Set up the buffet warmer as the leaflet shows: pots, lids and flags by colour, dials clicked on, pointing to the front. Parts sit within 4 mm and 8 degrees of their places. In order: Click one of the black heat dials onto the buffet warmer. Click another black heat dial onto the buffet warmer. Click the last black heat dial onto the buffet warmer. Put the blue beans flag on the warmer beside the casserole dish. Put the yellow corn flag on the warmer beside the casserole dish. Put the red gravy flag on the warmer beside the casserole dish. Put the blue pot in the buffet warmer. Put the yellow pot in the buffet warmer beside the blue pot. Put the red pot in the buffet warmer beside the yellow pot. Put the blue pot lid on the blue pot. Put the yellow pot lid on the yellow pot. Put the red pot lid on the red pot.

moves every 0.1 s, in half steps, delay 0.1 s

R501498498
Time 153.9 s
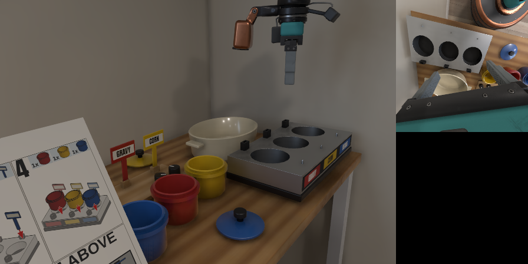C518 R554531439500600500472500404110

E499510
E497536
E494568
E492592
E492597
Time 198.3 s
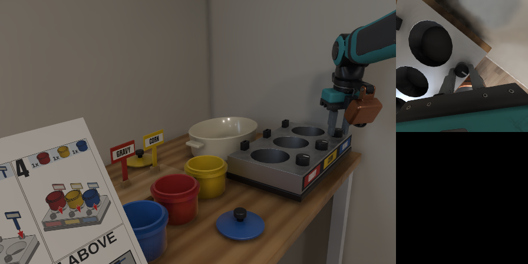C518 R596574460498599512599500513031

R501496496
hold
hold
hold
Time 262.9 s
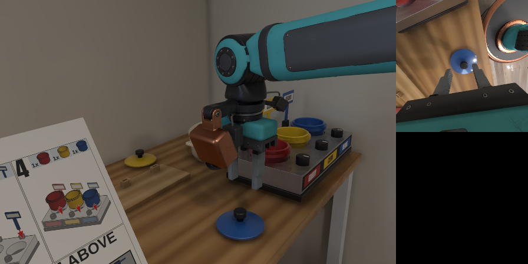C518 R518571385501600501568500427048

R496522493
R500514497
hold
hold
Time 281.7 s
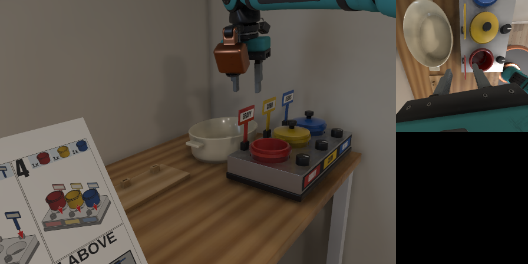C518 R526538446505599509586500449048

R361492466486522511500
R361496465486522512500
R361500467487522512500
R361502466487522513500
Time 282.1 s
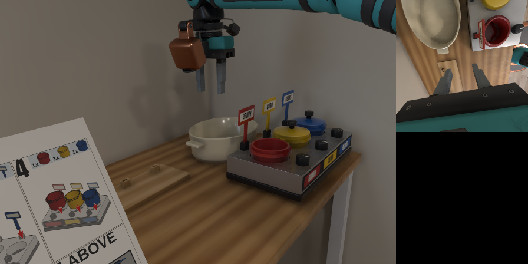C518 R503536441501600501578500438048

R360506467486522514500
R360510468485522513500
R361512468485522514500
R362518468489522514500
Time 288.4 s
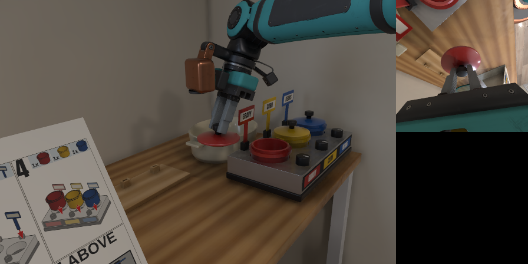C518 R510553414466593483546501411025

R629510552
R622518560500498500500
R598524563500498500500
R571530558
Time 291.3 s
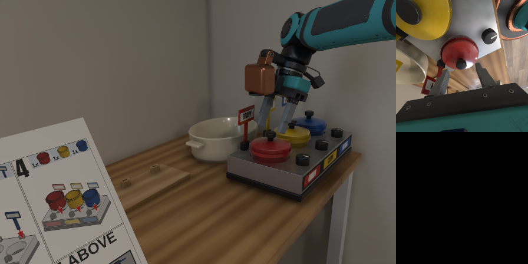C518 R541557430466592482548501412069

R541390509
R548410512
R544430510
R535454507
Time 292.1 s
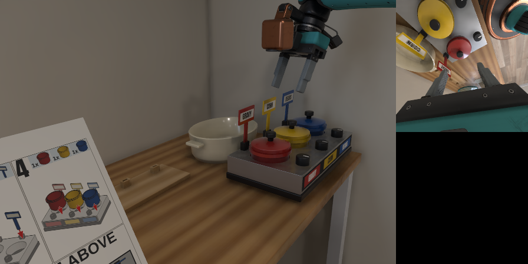C518 R551535434466592482548501412070

hold
hold
hold
hold
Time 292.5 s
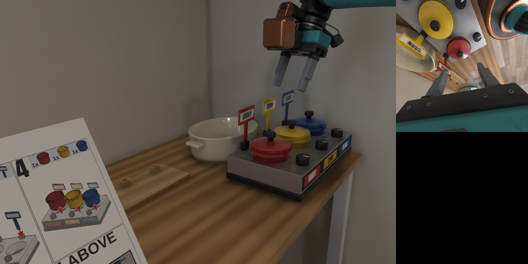C518 R552535434466592482548501412070

hold
hold
hold
hold
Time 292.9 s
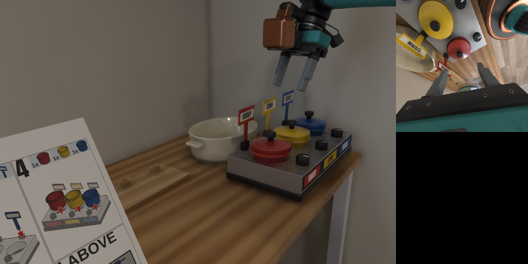C518 R552535434466592482548501412070

done
